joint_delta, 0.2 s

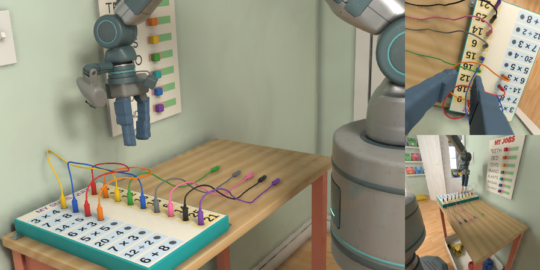R joints 5 43 89 5 53 16, 623 -36 183, -8 8 -99, 43 90 4, 28. Torso joints 179. Base. Camera 187 1064 535, 23 -93 -29, -97 -22 -5

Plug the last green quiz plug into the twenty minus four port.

R529522464496575397500 B500500500
